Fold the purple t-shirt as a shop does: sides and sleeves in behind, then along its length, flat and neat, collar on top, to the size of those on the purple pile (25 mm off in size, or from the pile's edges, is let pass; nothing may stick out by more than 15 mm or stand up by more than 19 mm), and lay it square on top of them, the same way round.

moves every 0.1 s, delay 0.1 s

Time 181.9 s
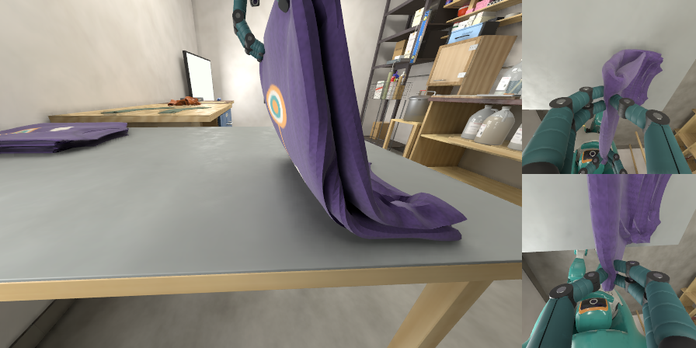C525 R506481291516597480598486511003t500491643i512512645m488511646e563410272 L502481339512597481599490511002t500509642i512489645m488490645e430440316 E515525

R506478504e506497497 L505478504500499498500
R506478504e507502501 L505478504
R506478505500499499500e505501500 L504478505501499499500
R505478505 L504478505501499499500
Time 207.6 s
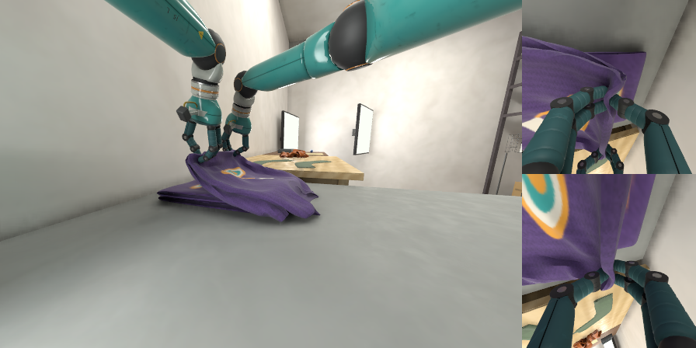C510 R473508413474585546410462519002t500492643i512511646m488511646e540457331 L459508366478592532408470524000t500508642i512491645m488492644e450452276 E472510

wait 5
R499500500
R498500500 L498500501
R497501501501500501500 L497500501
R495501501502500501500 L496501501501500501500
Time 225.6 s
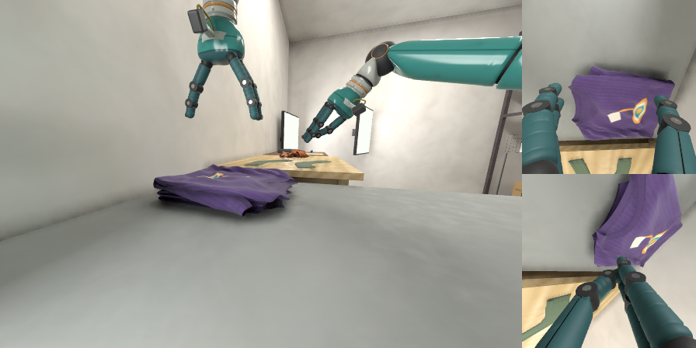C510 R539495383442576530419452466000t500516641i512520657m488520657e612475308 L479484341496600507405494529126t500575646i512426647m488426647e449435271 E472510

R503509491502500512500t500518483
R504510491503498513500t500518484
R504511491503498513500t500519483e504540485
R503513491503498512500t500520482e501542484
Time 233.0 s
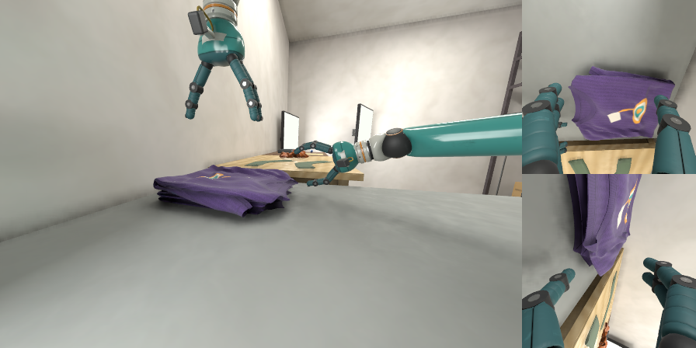C510 R534518390419532549463407500100t500441646i512557647m488557647e619490298 L479484341496600507405494529126t500575646i512426647m488426647e449435271 E472510

R493502513493507501500
R494502513493506501500
R494501513493506501500
R495501511493505501500
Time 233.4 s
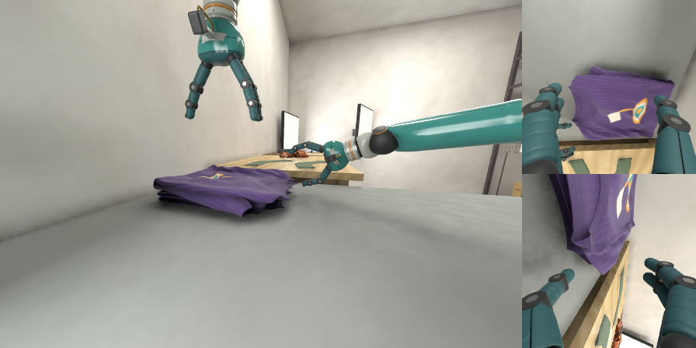C510 R531519395423536552465407512100t500441645i512558646m488558646e616486302 L479484341496600507405494529126t500575646i512426647m488426647e449435271 E472510

R496501509495504500500
R496501507496504500500
R497500506497503500500
R499500504498502500500
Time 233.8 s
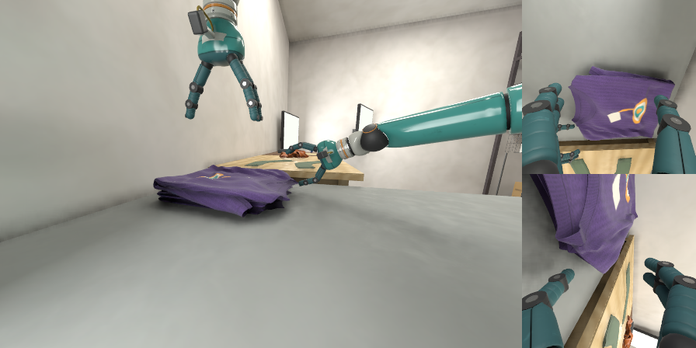C510 R529519399426540555467408523100t500441645i512558646m488558646e613481307 L479484341496600507405494529126t500575646i512426647m488426647e449435271 E472510

R500501502
hold
hold
hold
R499500500
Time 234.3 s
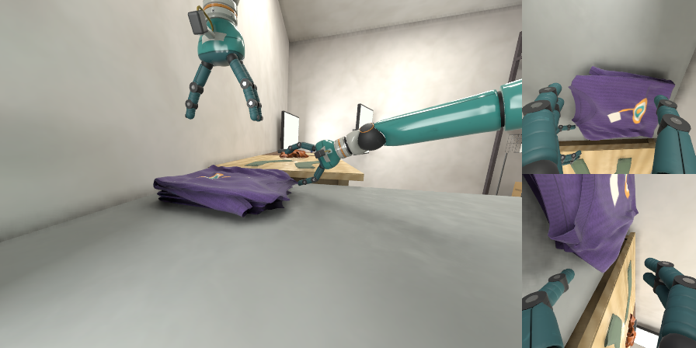C510 R529519400427541555467409524100t500441645i512558646m488558646e612481307 L479484341496600507405494529126t500575646i512426647m488426647e449435271 E472510

hold
R499500501
R498501502
R497501502e498498502
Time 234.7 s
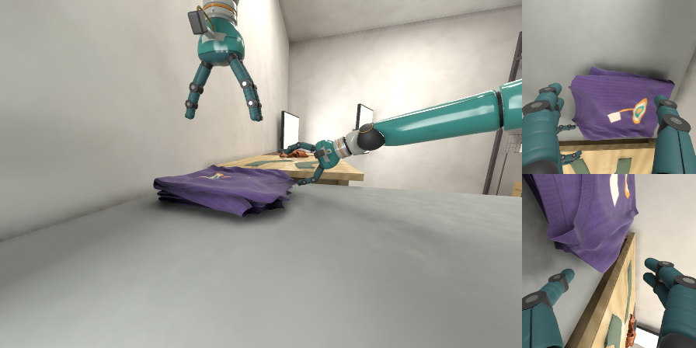C510 R529519401427541555467409524100t500441645i512558646m488558646e612481307 L479484341496600507405494529126t500575646i512426647m488426647e449435271 E472510

R496500503
R496500504
R495501504
R495501504
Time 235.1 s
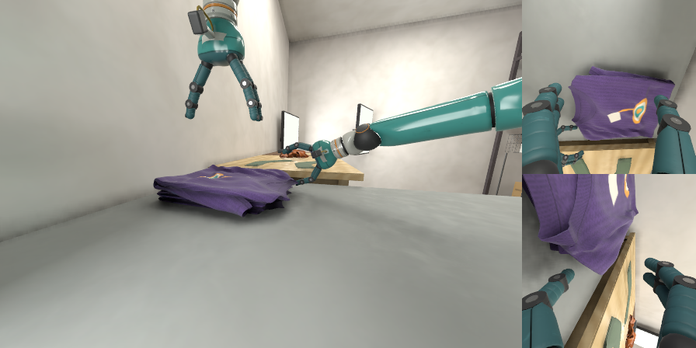C510 R527520402427541555467409524100t500441645i512558646m488558646e610481309 L479484341496600507405494529126t500575646i512426647m488426647e449435271 E472510

R494500505
R494500505
R494500505
R494501505
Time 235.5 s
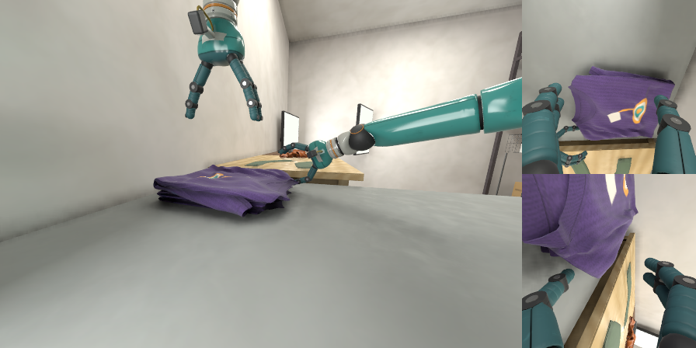C510 R525520404427541555467409524100t500441645i512558646m488558646e609482311 L479484341496600507405494529126t500575646i512426647m488426647e449435271 E472510

R493500505
R493499505
R493499505
R493498505
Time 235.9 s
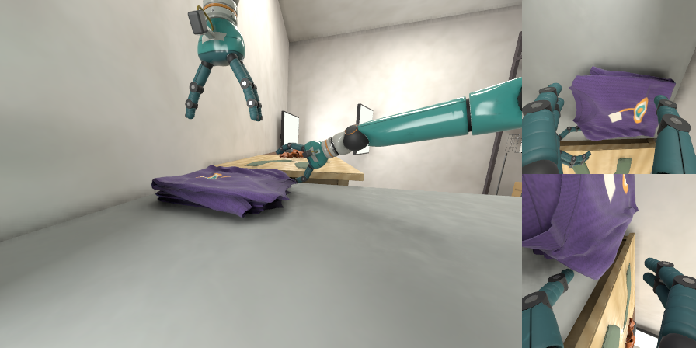C510 R522520406427541555467409524101t500440645i512558646m488558646e606483313 L479484341496600507405494529126t500575646i512426647m488426647e449435271 E472510

R493496504
R493495504t500501501
R494495503
R495495503t500502501
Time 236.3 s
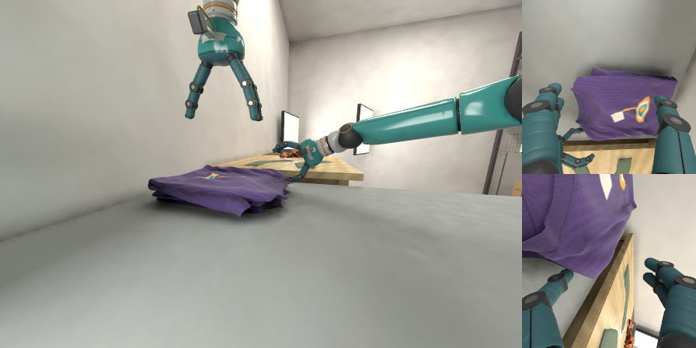C510 R519518408427541555467409524101t500440645i512558646m488558646e604483315 L479484341496600507405494529126t500575646i512426647m488426647e449435271 E472510

R496493503
R496493502
R496492502t500502500
R496493502
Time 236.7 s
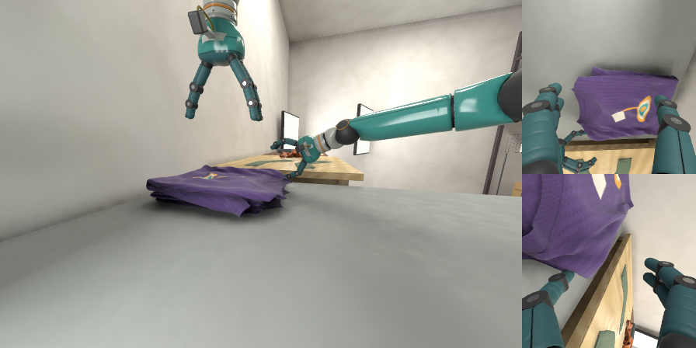C510 R517515409427541555467409524100t500441646i512558646m488558646e602482316 L479484341496600507405494529126t500575646i512426647m488426647e449435271 E472510

R495493502t500500499
R495493502
R494493502t500499500
R494494502
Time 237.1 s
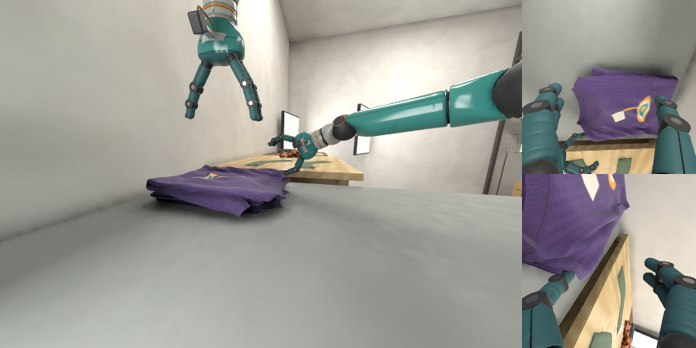C510 R515512410427541555467409524100t500441645i512558646m488558646e601480317 L479484341496600507405494529126t500575646i512426647m488426647e449435271 E472510

R493496502
R493498503
R492499503
R492500503
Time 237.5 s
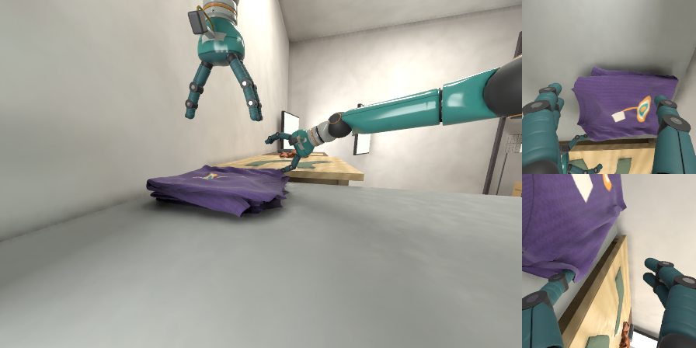C510 R512511411427541555468409524100t500441646i512558646m488558646e599479318 L479484341496600507405494529126t500575646i512426647m488426647e449435271 E472510

R491500503e493498505
R491499503e493498505
R493499503e494500504
R494502502e495502503
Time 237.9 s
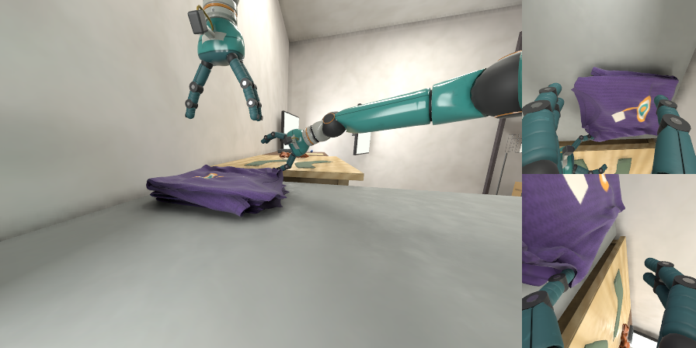C510 R508510412427541555468409525100t500441646i512558646m488558646e596479321 L479484341496600507405494529126t500575646i512426647m488426647e449435271 E472510

R495504501e496502502
R496506501e496504502
R498507501e497504502
R499508500
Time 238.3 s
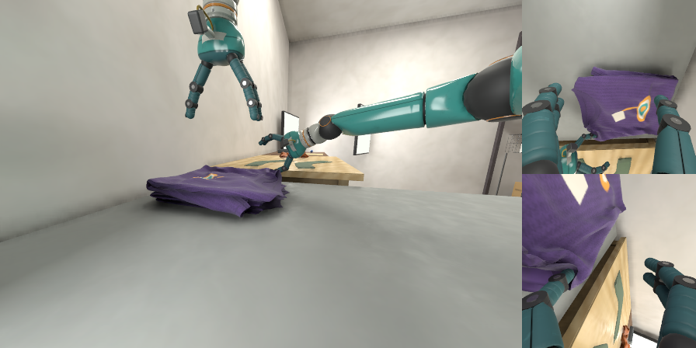C510 R507512413427541555467409524100t500441646i512558646m488558646e594480321 L479484341496600507405494529126t500575646i512426647m488426647e449435271 E472510

R500506500
R500506500
R500506500
R500506500
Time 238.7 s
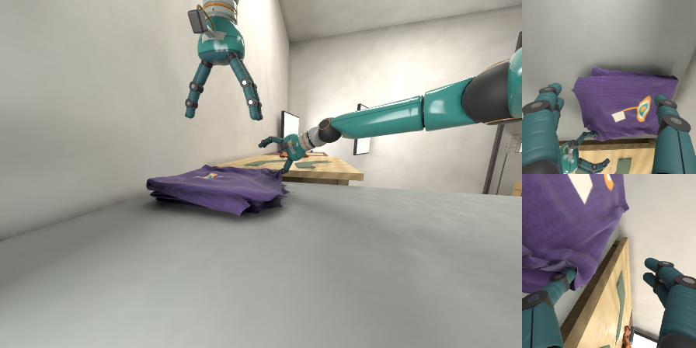C510 R507514413427541555468409524098t500443646i512558646m488558646e594482322 L479484341496600507405494529126t500575646i512426647m488426647e449435271 E472510

R499506501t500497499
Rt500495499
R499505500
Rt500493499
Rt500492499
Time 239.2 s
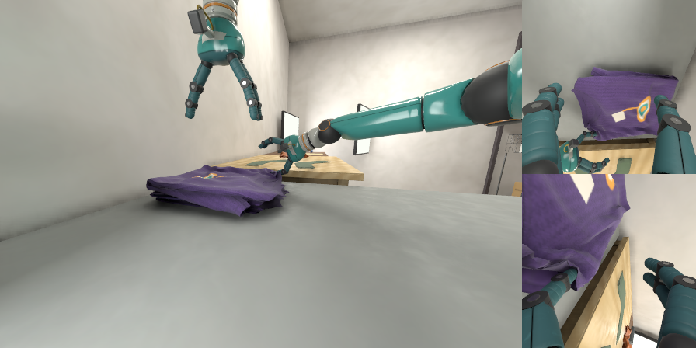C510 R507515413427541555468409524096t500445646i512558646m488558646e594482322 L479484341496600507405494529126t500575646i512426647m488426647e449435271 E472510

Rt500491499
Rt500490499
Rt500489499 Lt500499500i500501500m500501500
R500505500 Lt500496501i500504501m500504501
R501505500t500489498 Lt500498500i500503500m500502500
R502504499t500489498 L501501501t500494502i500505501m500504501
R504503498t500488498 L502502502t500499499i500501499m500501499
